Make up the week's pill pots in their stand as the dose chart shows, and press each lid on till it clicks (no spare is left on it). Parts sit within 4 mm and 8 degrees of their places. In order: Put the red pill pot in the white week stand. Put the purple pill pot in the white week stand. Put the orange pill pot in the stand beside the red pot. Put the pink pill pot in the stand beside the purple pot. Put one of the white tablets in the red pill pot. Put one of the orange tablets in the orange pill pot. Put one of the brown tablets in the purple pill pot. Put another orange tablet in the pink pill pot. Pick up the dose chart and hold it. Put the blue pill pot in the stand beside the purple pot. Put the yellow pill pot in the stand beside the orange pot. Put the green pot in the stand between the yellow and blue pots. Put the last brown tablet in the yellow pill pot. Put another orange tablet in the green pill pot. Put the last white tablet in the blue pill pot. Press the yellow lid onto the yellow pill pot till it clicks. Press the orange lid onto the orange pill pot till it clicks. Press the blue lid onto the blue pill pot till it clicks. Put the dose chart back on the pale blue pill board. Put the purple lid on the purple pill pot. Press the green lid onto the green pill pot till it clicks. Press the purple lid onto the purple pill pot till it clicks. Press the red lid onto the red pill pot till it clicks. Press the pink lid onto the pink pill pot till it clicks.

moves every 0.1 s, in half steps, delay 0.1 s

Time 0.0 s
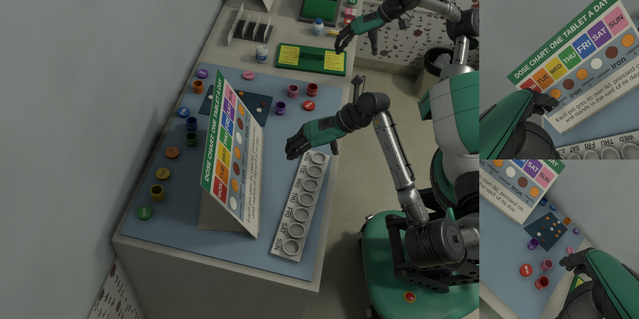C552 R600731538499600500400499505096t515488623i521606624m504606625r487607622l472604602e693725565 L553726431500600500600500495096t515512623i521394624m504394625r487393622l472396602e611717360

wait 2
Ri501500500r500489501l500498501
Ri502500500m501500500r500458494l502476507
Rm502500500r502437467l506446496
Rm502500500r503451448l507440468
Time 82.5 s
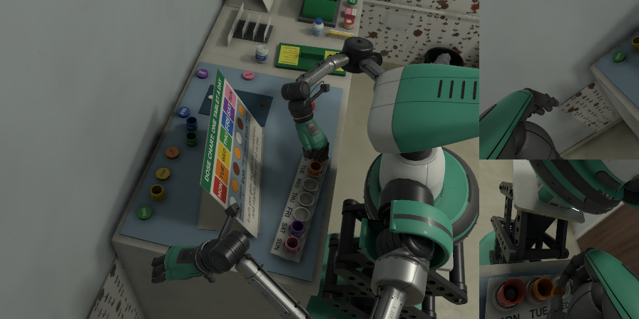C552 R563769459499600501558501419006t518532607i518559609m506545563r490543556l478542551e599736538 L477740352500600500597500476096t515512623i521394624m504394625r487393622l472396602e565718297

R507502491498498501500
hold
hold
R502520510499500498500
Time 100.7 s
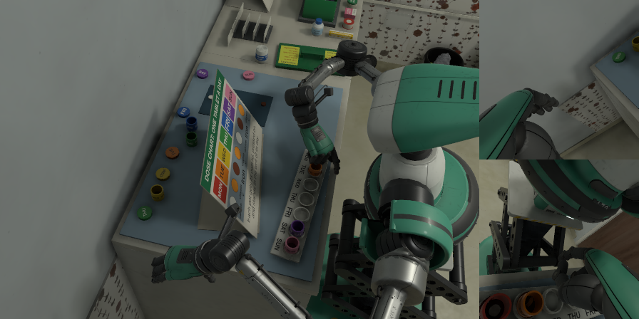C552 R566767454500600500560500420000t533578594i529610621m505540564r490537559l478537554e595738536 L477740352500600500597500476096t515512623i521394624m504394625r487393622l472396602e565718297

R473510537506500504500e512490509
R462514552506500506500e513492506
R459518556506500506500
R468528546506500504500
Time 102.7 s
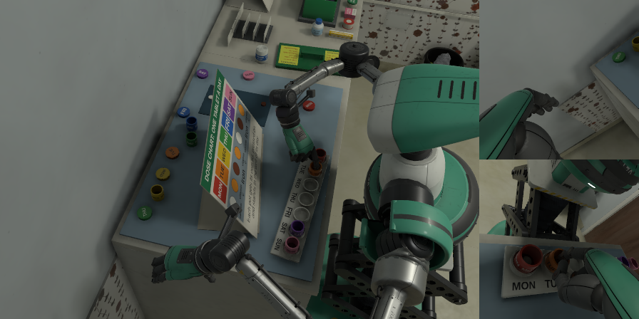C552 R554780466497600505560506420000t533578594i529611621m505540564r490537559l478537554e598740537 L477740352500600500597500476096t515512623i521394624m504394625r487393622l472396602e565718297

R501488502i499497501
R500466500i499497501
R503448497
R518446479500500500500i500501500
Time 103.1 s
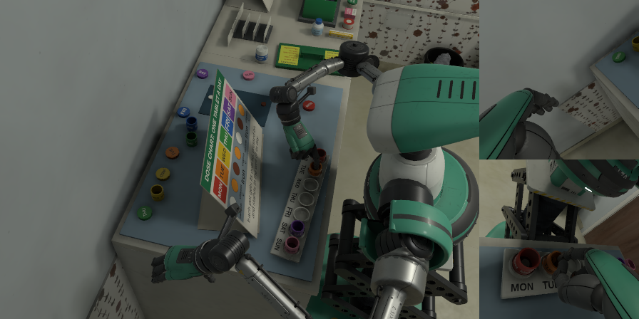C552 R554776467496600505560506420000t533578594i528609622m505540564r490537559l478537554e598739537 L477740352500600500597500476096t515512623i521394624m504394625r487393622l472396602e565718297

R535458462497500497500e491484499
R541472455494500496500
R540484458494500494500
R534490464494500494500
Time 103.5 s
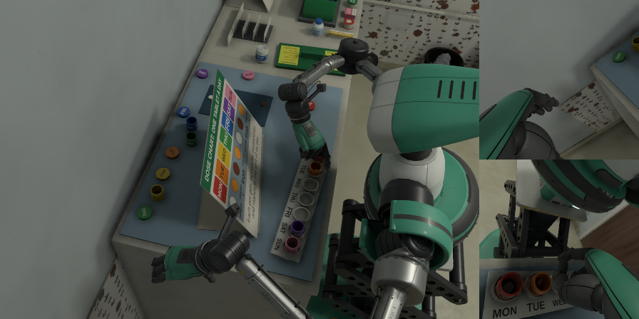C552 R561768459498600503560504420000t533578594i528610622m505540564r490537559l478537554e596736537 L477740352500600500597500476096t515512623i521394624m504394625r487393622l472396602e565718297

R526492471
R515496484497500499500
hold
hold
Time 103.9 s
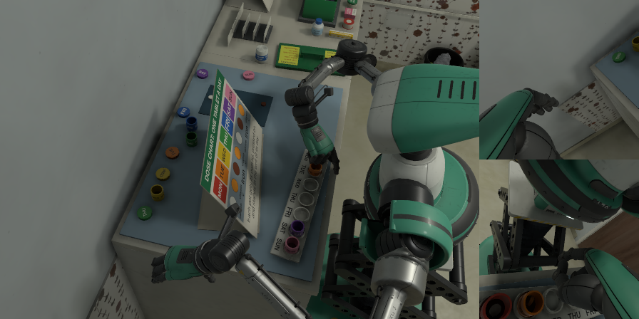C552 R566767454500600501560500420000t533578594i528610622m505540564r490537559l478537554e595737536 L477740352500600500597500476096t515512623i521394624m504394625r487393622l472396602e565718297

hold
R485506518501500502500
R471510538504500505500
R462514552506500506500
R460518555508500505500
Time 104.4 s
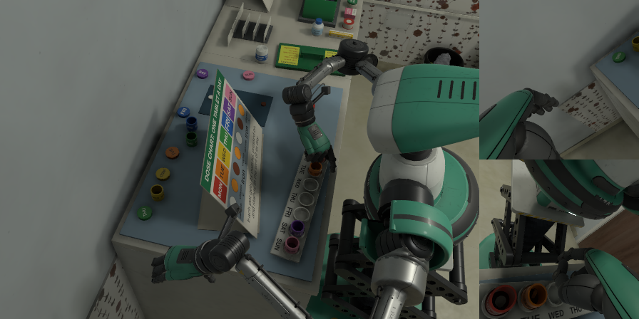C552 R563768458499600501560502420000t533578594i528610622m505540564r490537559l478537554e597737537 L477740352500600500597500476096t515512623i521394624m504394625r487393622l472396602e565718297

R467530544
R477538530
R488538515501500502500
R498534505
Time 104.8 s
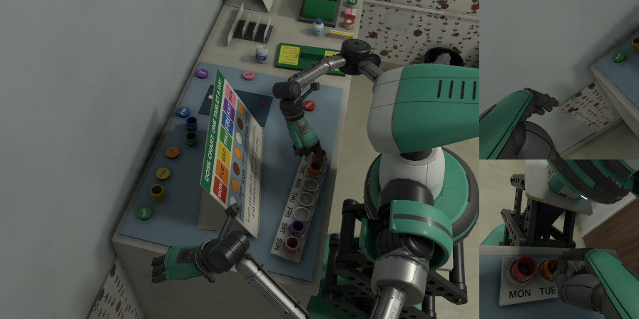C552 R556773466497600505560506420000t533578594i528610622m505540564r490537559l478537554e599738537 L477740352500600500597500476096t515512623i521394624m504394625r487393622l472396602e565718297

R502524499
R502514499
R500508500
R500504500
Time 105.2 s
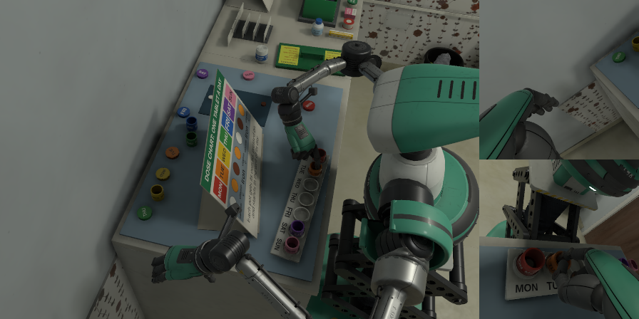C552 R555779468496600505560506420000t533578594i528610622m505540564r490537559l478537554e600740537 L477740352500600500597500476096t515512623i521394624m504394625r487393622l472396602e565718297

R499502498i500501499
R497500497
R496500495i501500500
R496502495i500499500e493494498
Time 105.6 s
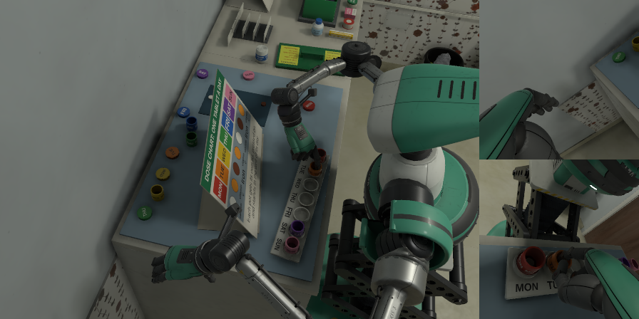C552 R555780468496600505560506420000t533578594i529611621m505540564r490537559l478537554e600740537 L477740352500600500597500476096t515512623i521394624m504394625r487393622l472396602e565718297

R496504495
R497504497i499498501
R497508499
hold
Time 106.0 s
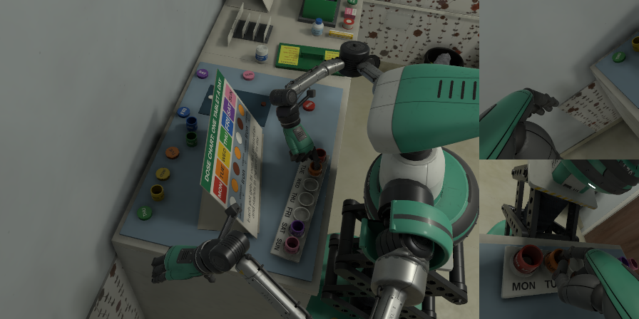C552 R554780466496600505560506420000t533578594i529611620m505540564r490537559l478537554e598739537 L477740352500600500597500476096t515512623i521394624m504394625r487393622l472396602e565718297

R500500500i499497501
R501488502
R501466502i499497501
R503448497
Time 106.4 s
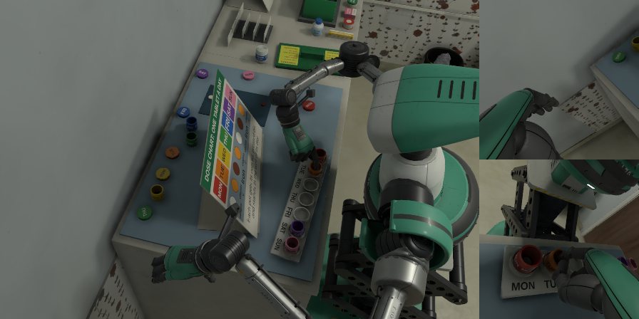C552 R554780466497600504560506420000t533578594i529609621m505540564r490537559l478537554e598739537 L477740352500600500597500476096t515512623i521394624m504394625r487393622l472396602e565718297

R518446479500500500500i500501500
R535456462497500497500
R541472455496500495500
R540484458494500494500
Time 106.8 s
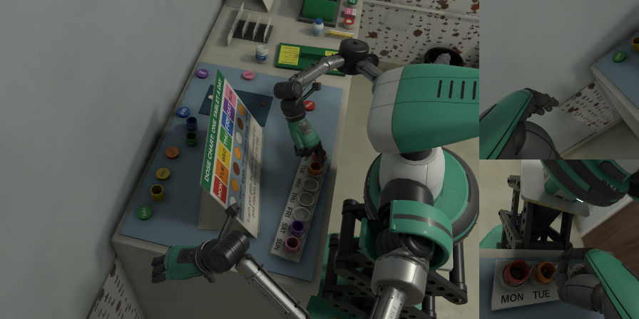C552 R558769462497600504560505420000t533578594i528610622m505540564r490537559l478537554e597737537 L477740352500600500597500476096t515512623i521394624m504394625r487393622l472396602e565718297

R534492464494500494500
R528494473
R515496484
hold
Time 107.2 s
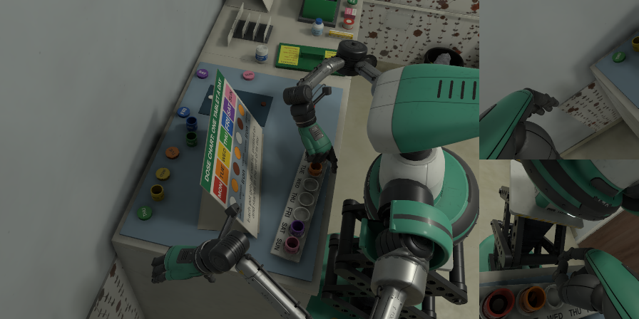C552 R564767455500600501560501420000t533578594i528610622m505540564r490537559l478537554e595738536 L477740352500600500597500476096t515512623i521394624m504394625r487393622l472396602e565718297

hold
hold
R487506517501500502500
R472512534503500503500e511492507
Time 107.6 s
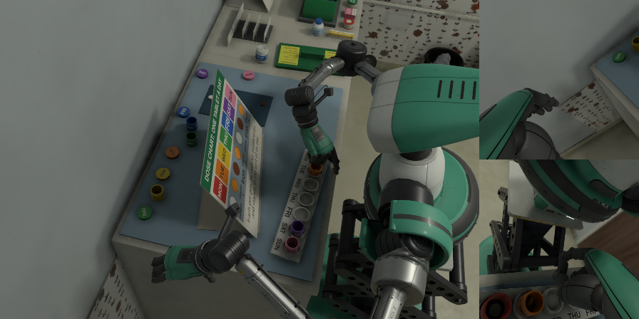C552 R565767454500600500560500420000t533578594i528610622m505540564r490537559l478537554e595738536 L477740352500600500597500476096t515512623i521394624m504394625r487393622l472396602e565718297

R462518548506500506500
R461522550506500506500
R468528541506500504500
R477534530
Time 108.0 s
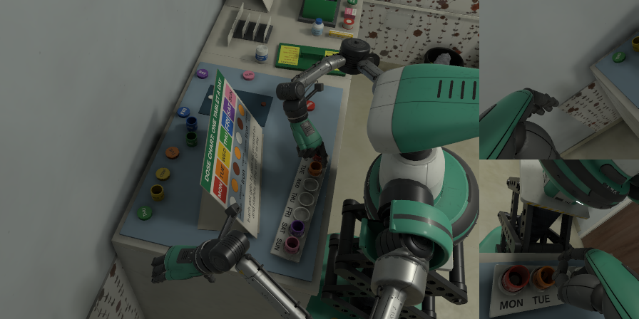C552 R557771464497600504560505420000t533578594i528610622m505540564r490537559l478537554e598737537 L477740352500600500597500476096t515512623i521394624m504394625r487393622l472396602e565718297

R487536516
R495532504
R500524500
R502514499
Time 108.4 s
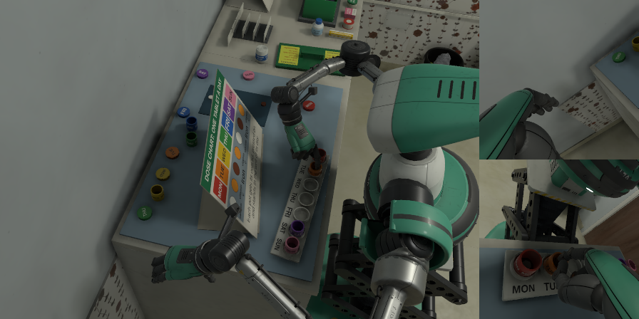C552 R555778467496600505560506420000t533578594i528610622m505540564r490537559l478537554e599739537 L477740352500600500597500476096t515512623i521394624m504394625r487393622l472396602e565718297

R502508499
R500504500
R499502503
R498500505
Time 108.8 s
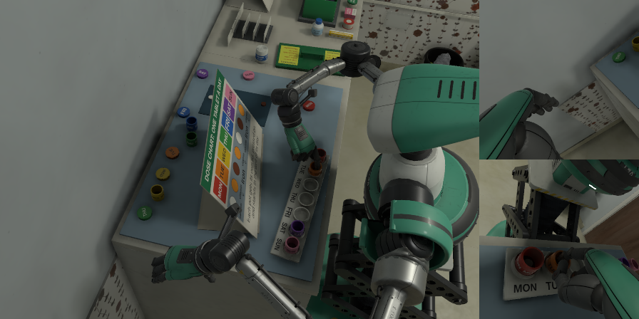C552 R555780467496600505560507420000t533578594i528610621m505540564r490537559l478537554e599740537 L477740352500600500597500476096t515512623i521394624m504394625r487393622l472396602e565718297

R496500506
R496500506i501499500
R496500506
R494500506
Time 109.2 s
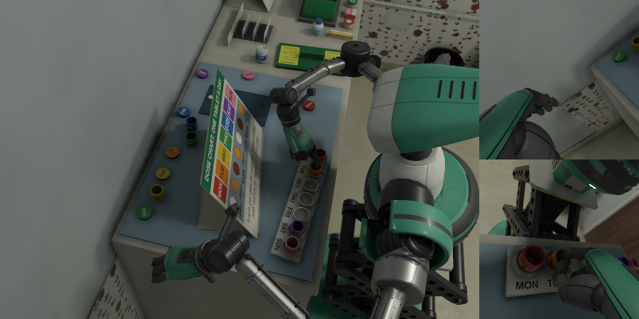C552 R554780468496600505560506420000t533578594i529610621m505540564r490537559l478537554e599739537 L477740352500600500597500476096t515512623i521394624m504394625r487393622l472396602e565718297

R494502506
R496502506
hold
R501500502
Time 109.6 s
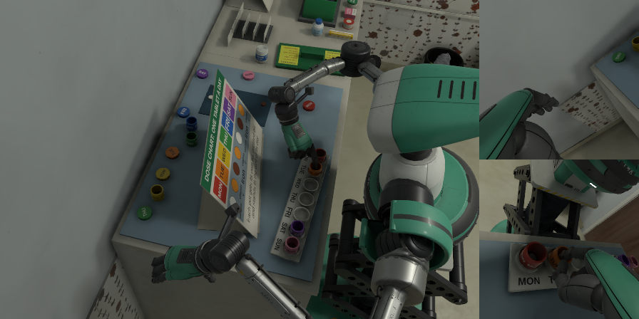C552 R553780469496600505560506420000t533578594i529611621m505540564r490537559l478537554e599739537 L477740352500600500597500476096t515512623i521394624m504394625r487393622l472396602e565718297

R500494500i499499501
R500486500i499498501
R501466497i500499500
R506448494
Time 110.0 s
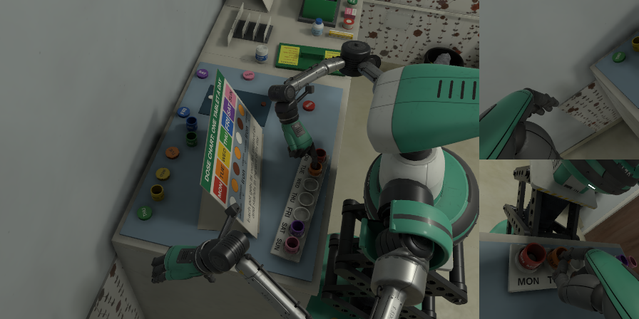C552 R553779469496600505560506420000t533578594i529610622m505540564r490537559l478537554e599739537 L477740352500600500597500476096t515512623i521394624m504394625r487393622l472396602e565718297

R524450472497500499500i500501500e491482499
R540464451497500497500i500501500e491488499
R546476445496500495500
R541484449494500494500
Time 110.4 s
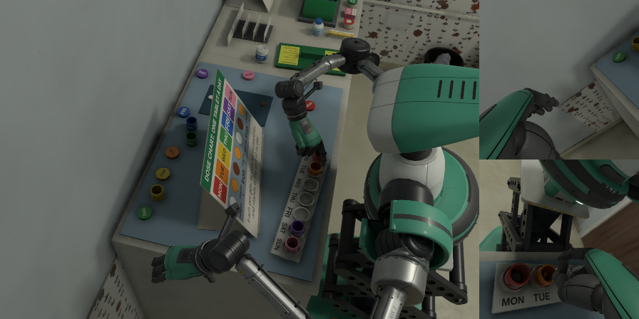C552 R559769462497600504560505420000t533578594i529610622m505540564r490537559l478537554e598736537 L477740352500600500597500476096t515512623i521394624m504394625r487393622l472396602e565718297

R534488458494500494500
R527492469
R515496482497500499500
hold
